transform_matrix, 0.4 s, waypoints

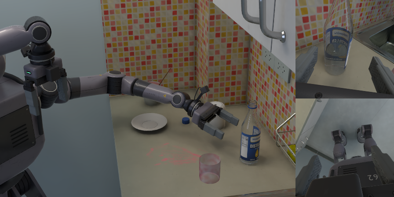R 339 43 365, 0 0 -100, 0 -100 0, 94. L 613 578 116, 96 -2 -27, -3 -100 -5, 94. Camera 1233 -639 889, -56 70 -43, 79 61 -4
right matrix: 1.000 0.001 0.001 0.339 0.001 -1.000 0.002 0.043 0.001 -0.002 -1.000 0.365; gripper: 0.094
left matrix: 0.264 -0.031 0.964 0.613 -0.055 -0.998 -0.017 0.578 0.963 -0.049 -0.265 0.116; gripper: 0.094

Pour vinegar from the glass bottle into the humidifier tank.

right matrix: 1.000 0.001 0.000 0.338 0.001 -1.000 0.001 0.043 0.000 -0.001 -1.000 0.365
left matrix: 0.265 0.022 0.964 0.621 -0.006 -1.000 0.024 0.586 0.964 -0.013 -0.265 0.112
